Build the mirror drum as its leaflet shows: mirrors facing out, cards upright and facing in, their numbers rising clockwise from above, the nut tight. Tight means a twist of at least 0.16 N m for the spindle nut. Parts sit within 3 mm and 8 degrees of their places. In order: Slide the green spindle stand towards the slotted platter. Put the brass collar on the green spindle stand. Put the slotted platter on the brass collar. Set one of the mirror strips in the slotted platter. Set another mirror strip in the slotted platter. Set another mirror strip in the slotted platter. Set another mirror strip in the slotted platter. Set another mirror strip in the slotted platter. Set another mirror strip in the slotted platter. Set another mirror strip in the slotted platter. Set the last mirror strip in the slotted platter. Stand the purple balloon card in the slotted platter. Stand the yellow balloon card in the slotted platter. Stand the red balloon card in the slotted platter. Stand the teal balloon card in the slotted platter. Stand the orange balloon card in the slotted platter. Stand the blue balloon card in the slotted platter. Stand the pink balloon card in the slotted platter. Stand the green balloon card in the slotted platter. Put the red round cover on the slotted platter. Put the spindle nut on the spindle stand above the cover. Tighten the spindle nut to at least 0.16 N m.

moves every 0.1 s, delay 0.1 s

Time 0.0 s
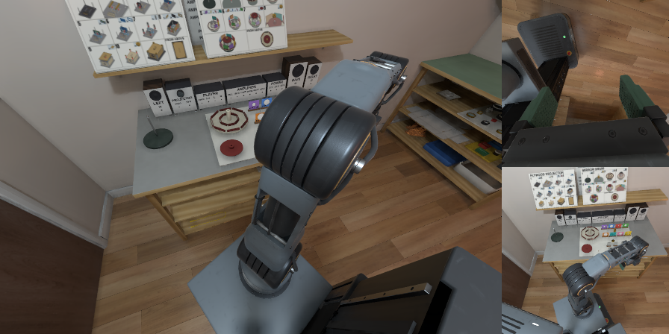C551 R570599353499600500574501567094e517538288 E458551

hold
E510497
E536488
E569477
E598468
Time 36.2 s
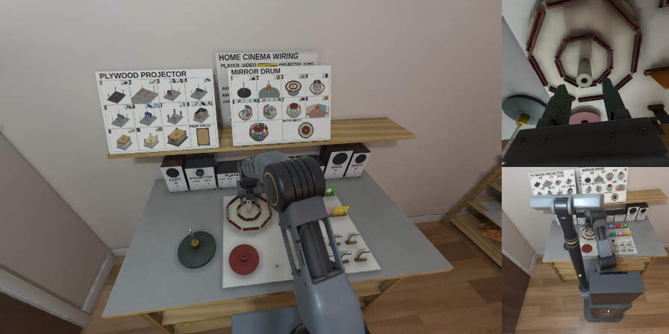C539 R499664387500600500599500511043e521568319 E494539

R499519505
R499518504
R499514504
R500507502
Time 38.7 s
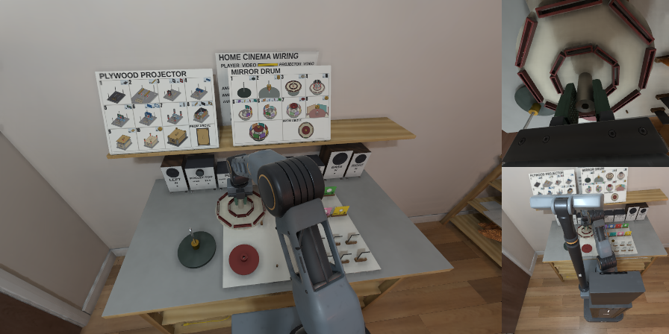C539 R488654380500600500599500511024e518562312 E494539

R463466469
R463466468
R463466469
R461468468
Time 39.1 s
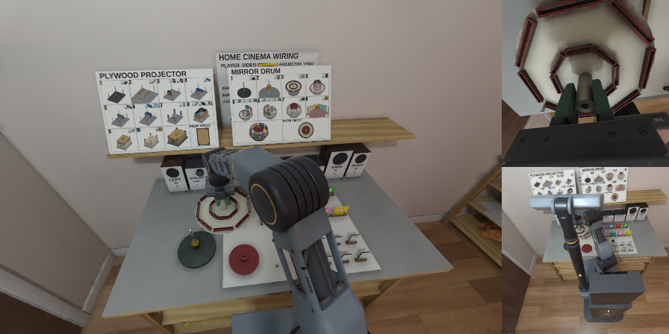C539 R470638365501600500599499511024e514555299 E494539

R461472468
R461481468
R465493471
R472509478
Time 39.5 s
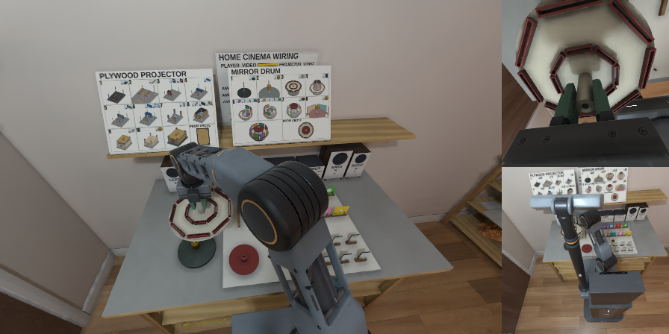C539 R454628352501600500599499511024e509553293 E494539

R482522485
R491525493
R496519498
R499509499
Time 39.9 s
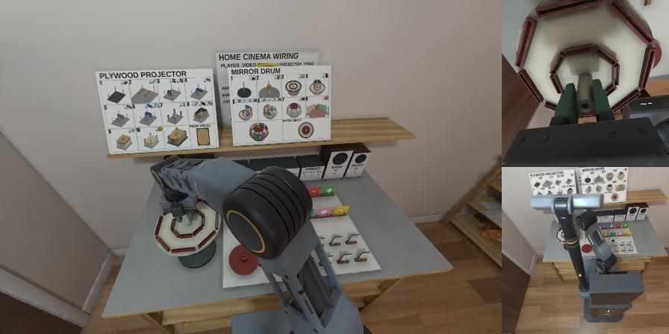C539 R447636346501600500599499511024e506556293 E494539

hold
R501499500
hold
hold
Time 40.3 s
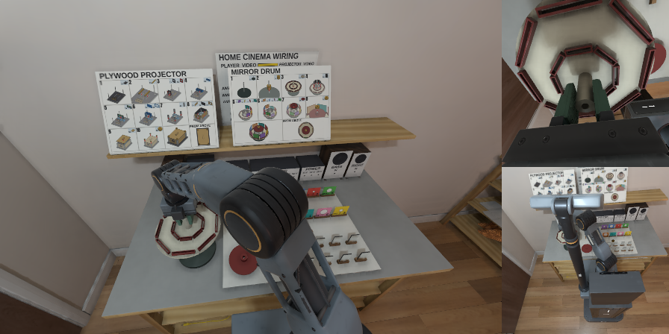C539 R447638346501600500599500511024e505556293 E494539

R500499500
R500501500
R500504500
R500507500
R500506500
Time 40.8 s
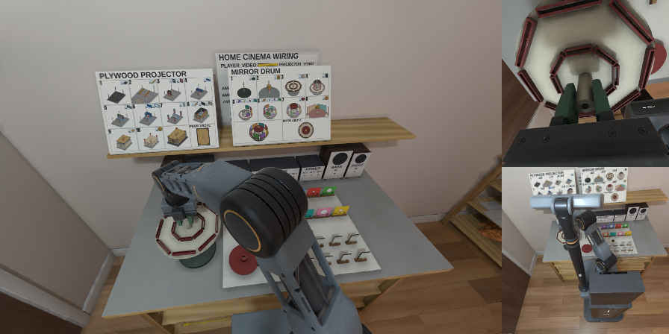C539 R447639346500600500599500511024e505556294 E494539

R500504500
hold
hold
hold
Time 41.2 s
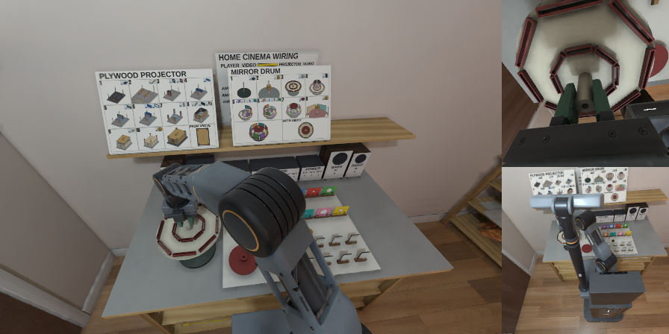C539 R447640346501600500599499511024e504557294 E494539

hold
R500508499
R500517500
R500525500
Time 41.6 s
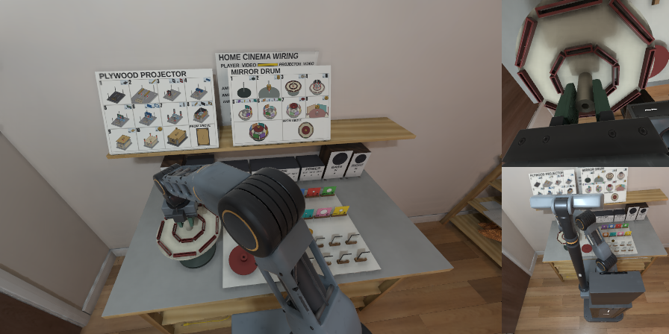C539 R447643346501600500599499511024e503558295 E494539

R500528500
R500530499500500501500
R500529499
R500526499
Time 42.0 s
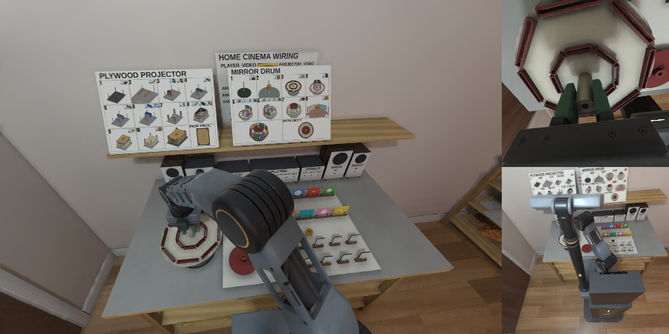C539 R447655346500600500599500511024e500561298 E494539

R500522499
R500515499
R500509499
hold
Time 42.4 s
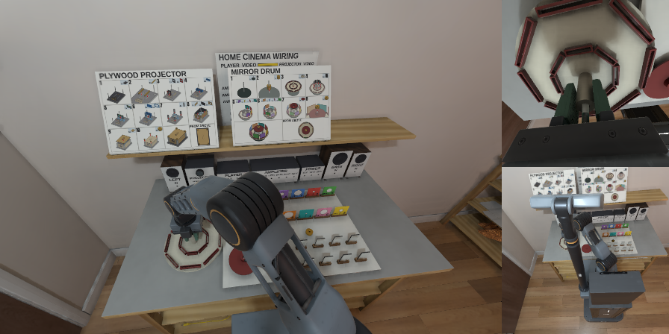C539 R447664346500600500599500511024e498564300 E494539

hold
hold
R500500499500500500515
hold
hold
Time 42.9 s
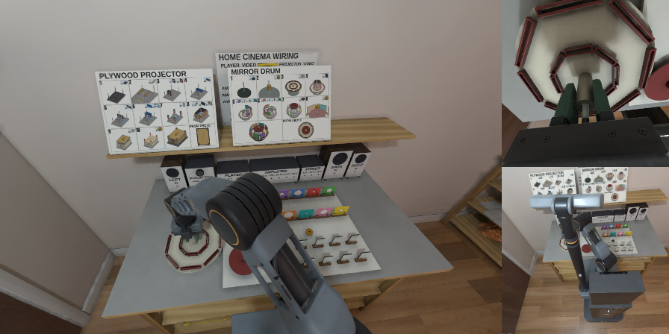C539 R447665346500600500599500511024e498564300 E494539

hold
hold
hold
R500495500
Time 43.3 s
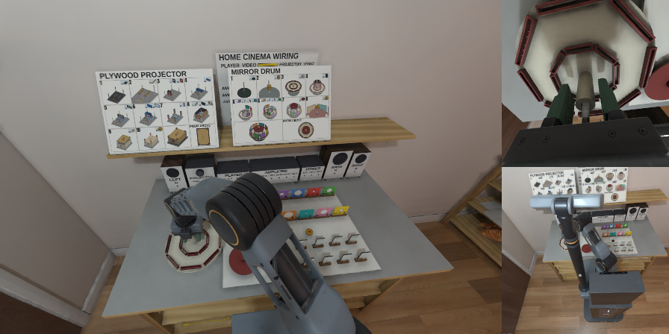C539 R447665346500600500599500511039e498564300 E494539

R500487500500501500500
R502475500500503500500
R506463499500506500500
R514455498500509500497
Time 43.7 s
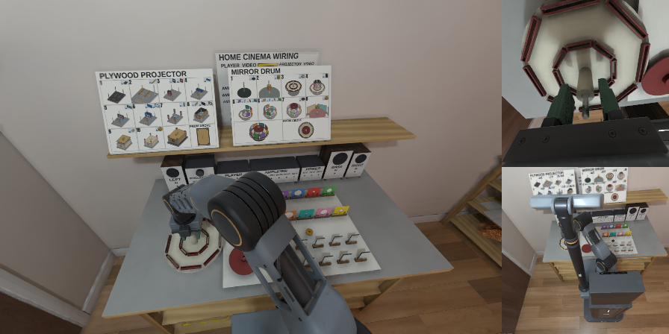C539 R447657346500600500600500508039e502560297 E494539

R525453496500514500507
R537463494500519500500
R549477492499523500500
R556494492499524499500
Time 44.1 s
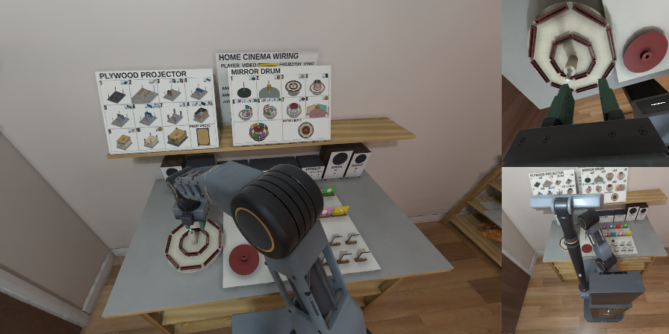C539 R457641344499600501599501489039e511552291 E494539

R559506491500524499500
R559514491500524499500
R559518491500524500500
R559519491500523500500
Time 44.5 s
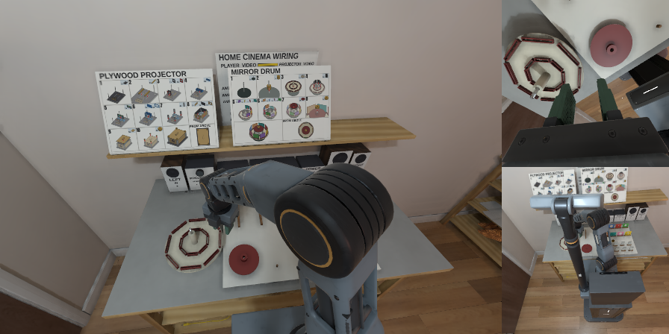C539 R484642340500600501587500451036e527545282 E494539

R559519490500523500500
R558519490499524499500
R558519491499524499500
R558518492500523499500
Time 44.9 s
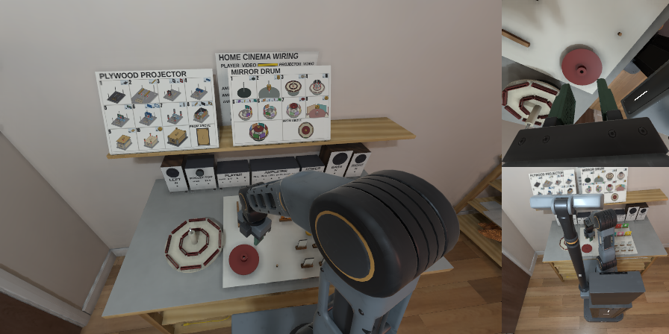C539 R509650336500600500565500424036e534543278 E494539

R559518491500523499500
R559519490500523500500
R558519491500523500500
R553518492500521499500
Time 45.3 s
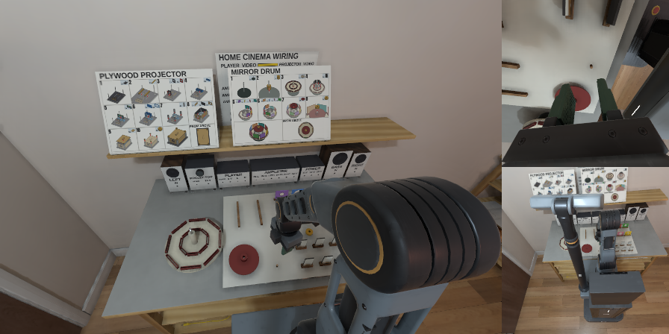C539 R531657333499600500540500408036e537543278 E494539

R545518493500518498500
R533517494500513499500
R520516497500508499500
R510512499
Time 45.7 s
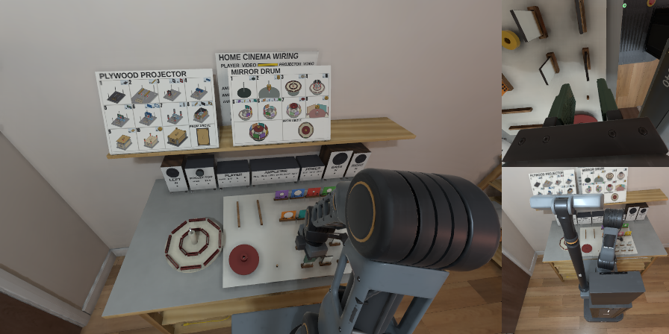C539 R551665329499600500513500401036e543544284 E494539

R504506500500501499500
hold
hold
hold
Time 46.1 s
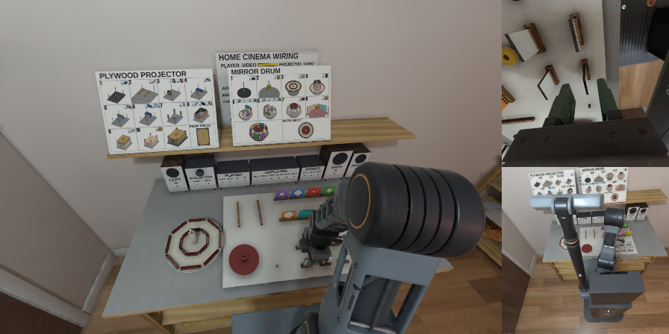C539 R552668329500600500511500401036e544545286 E494539

R500508500500500500482
R500517500
R500521500
R500518500
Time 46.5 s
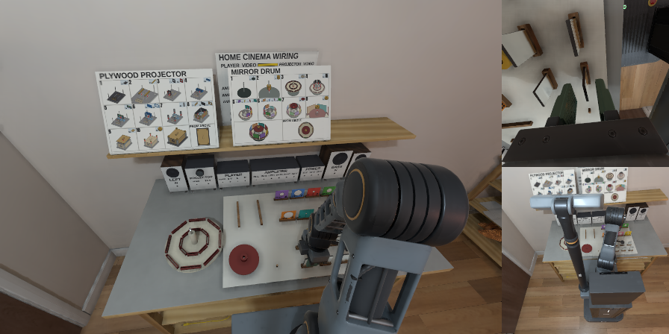C539 R552673329500600500511500401022e545547292 E494539

R500511499
hold
hold
R500499500500500500482
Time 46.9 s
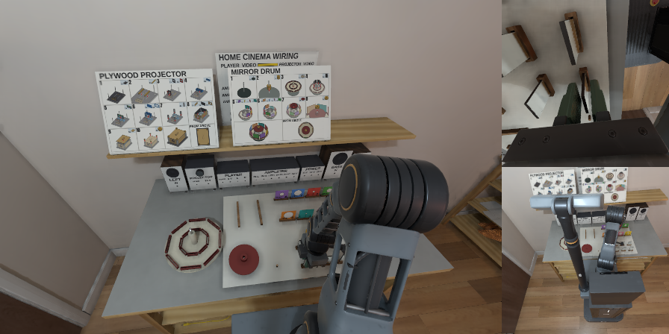C539 R552676329500600500511500401018e545549295 E494539

hold
hold
hold
hold
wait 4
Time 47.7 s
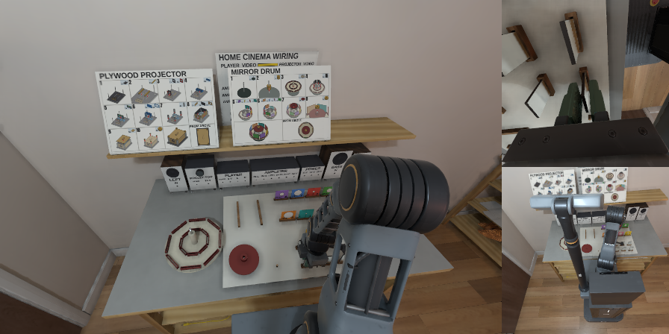C539 R552676329500600500511500401011e545548295 E494539

hold
hold
hold
R500493500
R500487500
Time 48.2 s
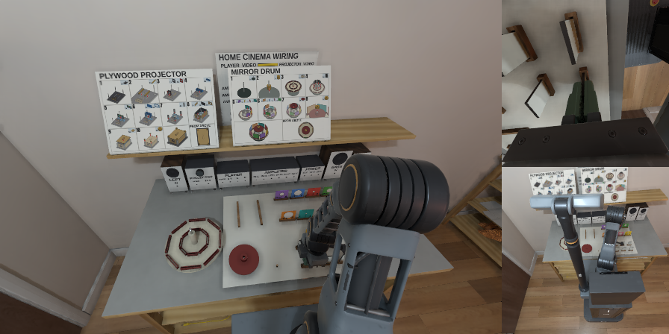C539 R552676329500600500511500401003e545548295 E494539

R499485500500497500500
R498486501500492500500
R491487503499485499500
R482488505499480499500
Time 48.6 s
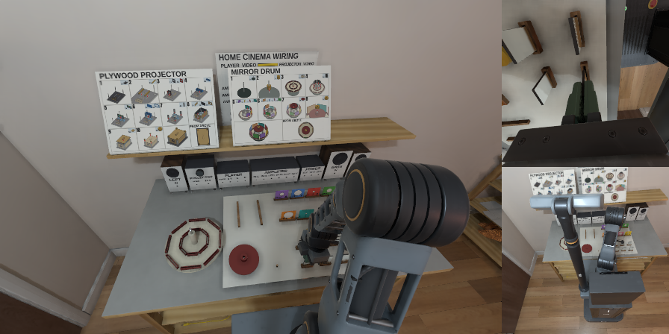C539 R552669329500600500519500402003e543545288 E494539

R471490508499476499500
R462492511499472499500
R457493513498471500500
R455494513498472500500
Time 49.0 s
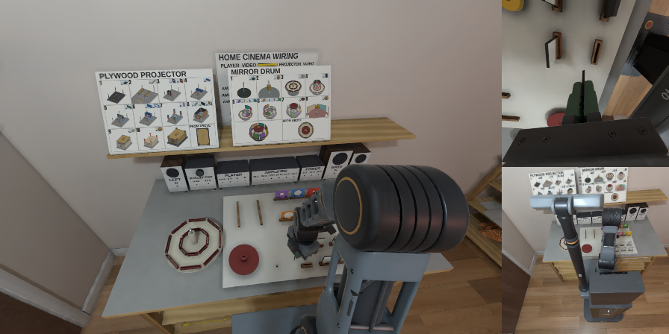C539 R538665333503600499554497416003e537545287 E494539

R455494512498472500500
R455494512498471500500
R455493513497471500500
R456493513497472500500
